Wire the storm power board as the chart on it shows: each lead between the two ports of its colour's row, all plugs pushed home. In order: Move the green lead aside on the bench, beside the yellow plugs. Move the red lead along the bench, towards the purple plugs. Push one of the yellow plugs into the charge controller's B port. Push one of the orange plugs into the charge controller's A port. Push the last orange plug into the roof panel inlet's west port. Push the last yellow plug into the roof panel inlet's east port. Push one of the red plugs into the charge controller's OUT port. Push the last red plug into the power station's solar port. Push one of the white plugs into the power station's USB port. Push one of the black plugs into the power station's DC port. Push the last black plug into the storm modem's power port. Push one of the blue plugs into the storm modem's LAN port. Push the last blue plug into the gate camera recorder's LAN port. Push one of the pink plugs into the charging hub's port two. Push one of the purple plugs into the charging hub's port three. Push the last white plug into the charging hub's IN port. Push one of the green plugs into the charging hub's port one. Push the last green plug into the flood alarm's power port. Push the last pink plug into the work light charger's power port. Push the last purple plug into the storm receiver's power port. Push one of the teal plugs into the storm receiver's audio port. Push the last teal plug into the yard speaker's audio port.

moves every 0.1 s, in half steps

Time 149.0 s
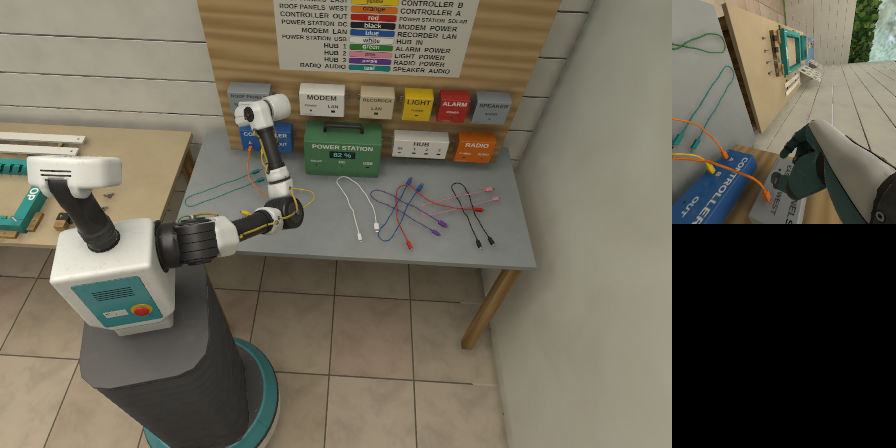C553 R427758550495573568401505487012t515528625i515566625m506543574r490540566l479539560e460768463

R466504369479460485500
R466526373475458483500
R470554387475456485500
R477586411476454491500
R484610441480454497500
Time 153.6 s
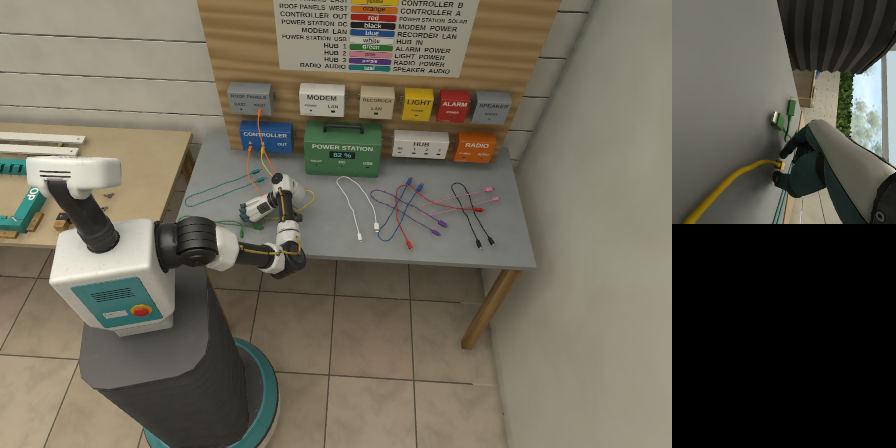C553 R418834515438562548438498422009t513530625i515566626m506543574r490540566l479539560e462788435

Rt502506500i501493500
Rt501506500i501490499
R500504502t501506500i501490499
Rt501506500i501489499
Rt502505498i502489497
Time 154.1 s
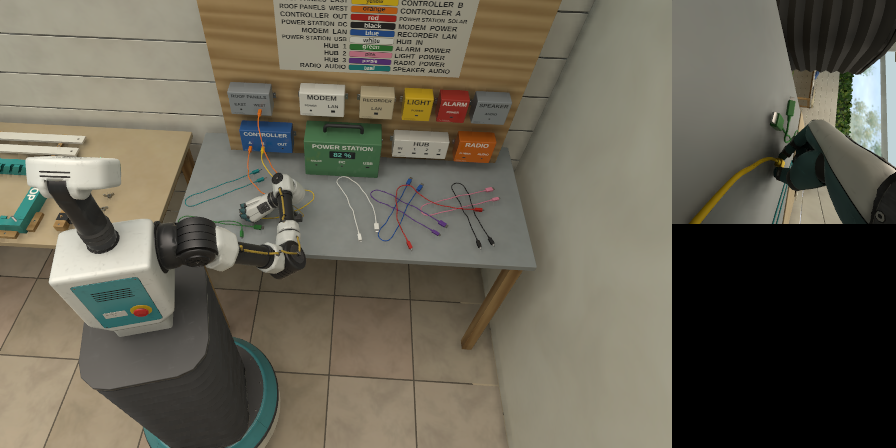C553 R418834514438562547438497422001t514537625i515562628m506543574r490540566l479539560e462788435

Rt502511496i503483494m500500498r500500498l500500498
Rt503516493i504477491m500500497r500500497l501500497
Rt502517494i504477491m500500497
Ri504476491m500500497r500500497l501501497
Rm500500497r500500497
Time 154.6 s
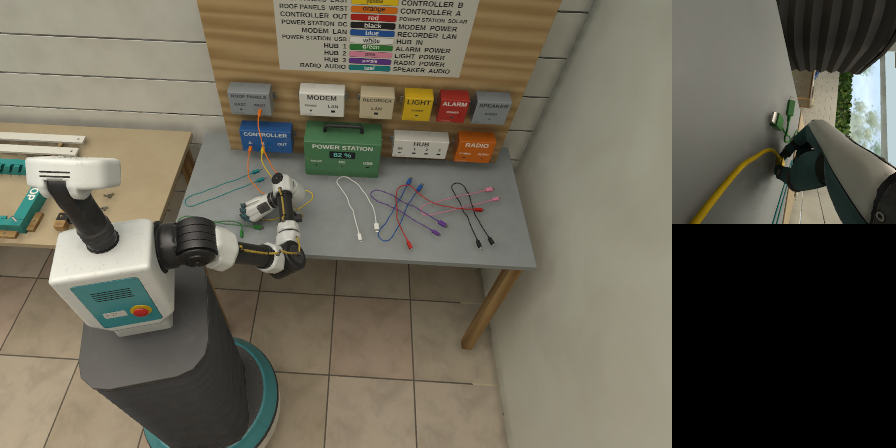C553 R418834515438562547438497422000t515539624i515561627m506544570r490540562l479540556e462788435

Rm500500497l500500498
Rm500500497r500500497l500500498
hold
Rm500500497r500501497l500501498
hold
hold
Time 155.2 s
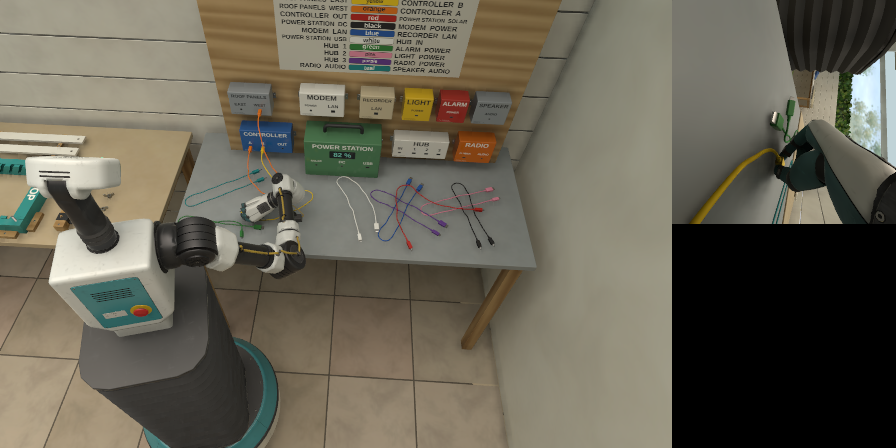C553 R418834515438562547438497422000t515539624i515561627m506544566r490541558l478541553e462788435

R500496502m500500497r500501499l500501498
R500488502
R494478502
R488472502t501511496i503482494m500501499r499501499
R480466503500500500500t500507498i502487496
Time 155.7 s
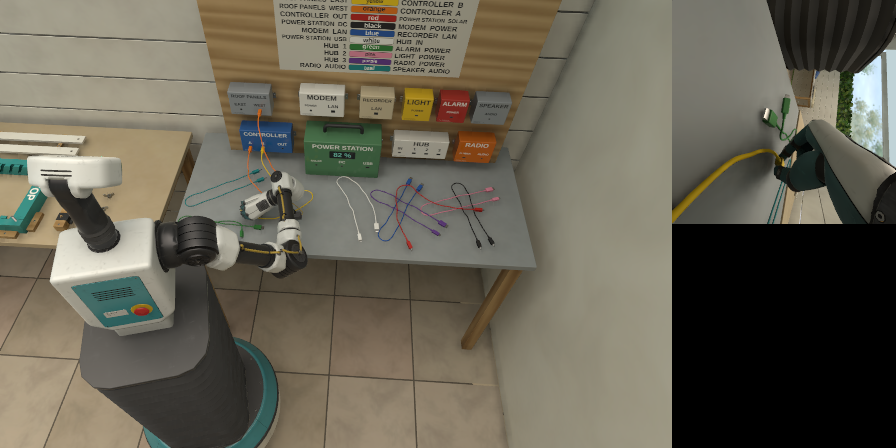C553 R418831515438563547437498422000t515538624i515560627m506544563r490542557l478542551e463787435

R478464505r500501499
R484472505r500501500
Rt501509497m500500501l500500501
hold
hold
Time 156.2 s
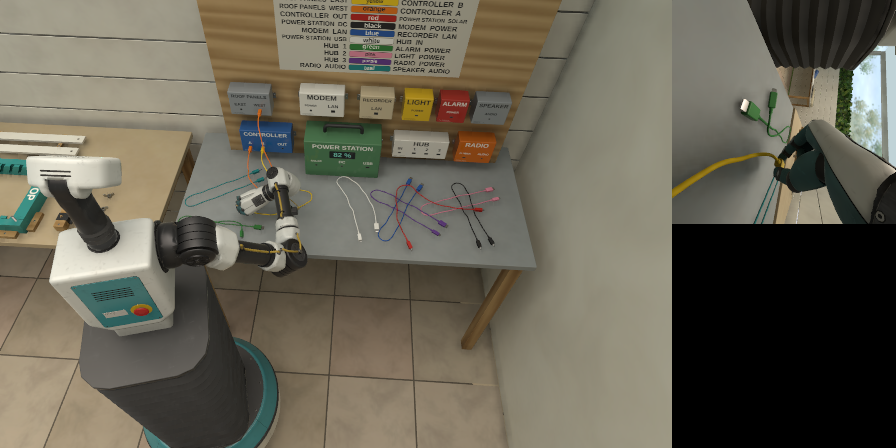C553 R415826516438563547437497422001t514537625i515559627m506545563r490543556l478542551e463787436

hold
R482476499
R462452499498500498500
R442428500498498498500
R432416498
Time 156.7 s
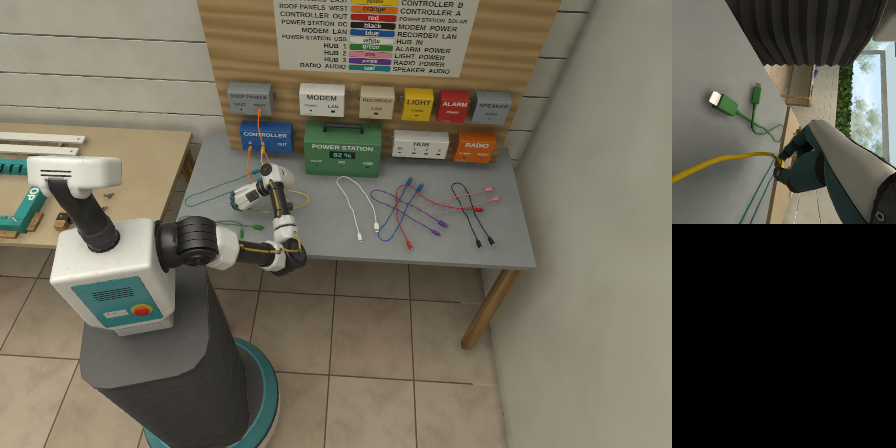C553 R409819516439564546438497422001t514537625i515559627m506545563r490543556l478542552e462787437

R426408497498500500500
R424404497498502500500
R420402501498504502500l501500500
R420402505500508504500
R420404509500510506500
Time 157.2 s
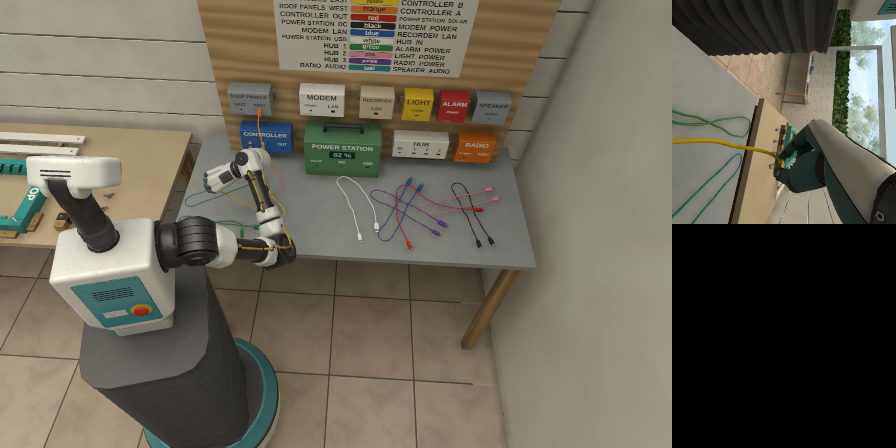C553 R390795517440564547436496424001t514537625i515559627m506545564r490543556l478542551e453790444

R420404509502510508500
R418404511502512510500
R420404511500514512500
R422406511500514512500
R424404513500516514500
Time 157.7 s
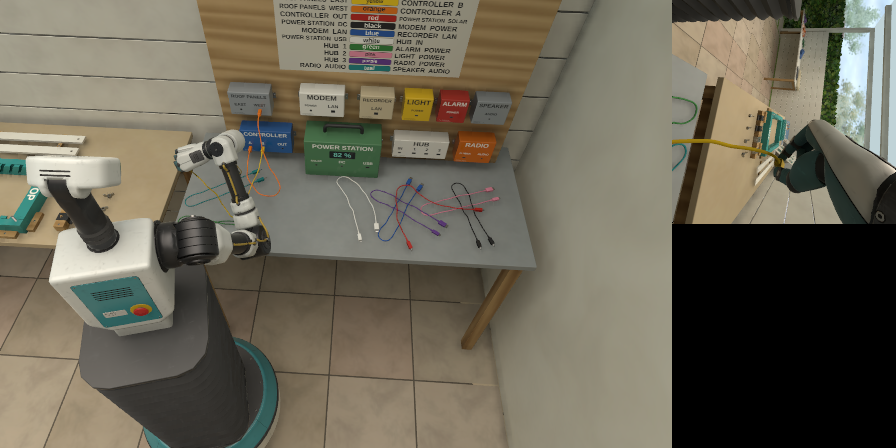C553 R370772520440559554428490431001t514537625i515559627m506545564r490543556l478542551e433792454

R435402520498522514500
R457404533496530510500
R506430550496538500500
R552462562496544492500t501511497i502486496
R586494563496544486500t501513496i503485495
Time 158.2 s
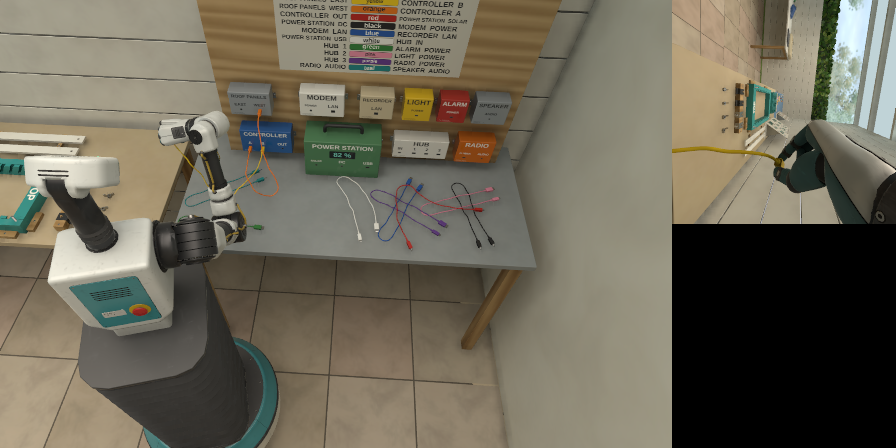C553 R366754531454559567413486453001t514537625i515559627m506545564r490543556l478542551e418787463

R594508561493542484500t501515495i503483494m500500499
R594520559494540486500t501517494i503481493
R590526559494538488500t502518493i503480492
R590534559492536488500t502519493l500500499
R590536559492536488500
